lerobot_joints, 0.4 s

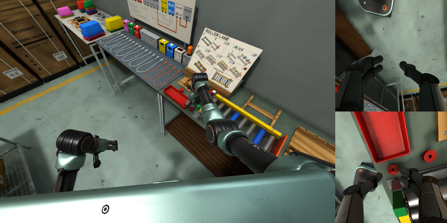R joints 39 -2 53 -2 -92 66, 614 -215 49, 0 0 -100, 42 -91 0, 38, tips 0 -28 146, 12 27 146, -12 27 147. L joints -19 19 140 17 -107 -66, 330 270 129, 21 0 -98, -15 99 -3, 36, tips 0 27 145, 12 -26 146, -12 -26 147. Torso joints 891. Base. Camera 124 -6 731, 55 -5 -83, -8 -100 0
{"right_j1.pos": 39.2, "right_j2.pos": -2.4, "right_j3.pos": 53.1, "right_j4.pos": -1.7, "right_j5.pos": -92.2, "right_j6.pos": 66.4, "right_grip.pos": 30, "right_thumb_x.pos": 0.0, "right_thumb_y.pos": -28.0, "right_thumb_z.pos": 145.8, "right_index_x.pos": 11.5, "right_index_y.pos": 26.9, "right_index_z.pos": 146.5, "right_middle_x.pos": -11.5, "right_middle_y.pos": 27.0, "right_middle_z.pos": 146.7, "left_j1.pos": -19.4, "left_j2.pos": 19.0, "left_j3.pos": 140.2, "left_j4.pos": 16.7, "left_j5.pos": -106.7, "left_j6.pos": -65.9, "left_grip.pos": 28, "left_thumb_x.pos": 0.0, "left_thumb_y.pos": 27.2, "left_thumb_z.pos": 145.3, "left_index_x.pos": 11.5, "left_index_y.pos": -25.6, "left_index_z.pos": 146.5, "left_middle_x.pos": -11.5, "left_middle_y.pos": -26.1, "left_middle_z.pos": 146.7, "t1.pos": 890.5, "forward.pos": 0.0, "left.pos": 0.0, "turn_left.pos": 0.0}

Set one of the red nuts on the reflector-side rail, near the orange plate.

{"right_j1.pos": 39.1, "right_j2.pos": -2.3, "right_j3.pos": 52.7, "right_j4.pos": -1.6, "right_j5.pos": -91.5, "right_j6.pos": 66.3, "right_grip.pos": 30, "right_thumb_x.pos": 0.0, "right_thumb_y.pos": -27.4, "right_thumb_z.pos": 145.8, "right_index_x.pos": 11.5, "right_index_y.pos": 26.2, "right_index_z.pos": 146.4, "right_middle_x.pos": -11.5, "right_middle_y.pos": 27.1, "right_middle_z.pos": 146.6, "left_j1.pos": -19.4, "left_j2.pos": 19.0, "left_j3.pos": 140.2, "left_j4.pos": 16.7, "left_j5.pos": -106.7, "left_j6.pos": -65.9, "left_grip.pos": 29, "left_thumb_x.pos": 0.0, "left_thumb_y.pos": 27.3, "left_thumb_z.pos": 145.2, "left_index_x.pos": 11.5, "left_index_y.pos": -26.2, "left_index_z.pos": 146.4, "left_middle_x.pos": -11.5, "left_middle_y.pos": -26.1, "left_middle_z.pos": 146.6, "t1.pos": 890.5, "forward.pos": 0.0, "left.pos": 0.1, "turn_left.pos": 0.0}
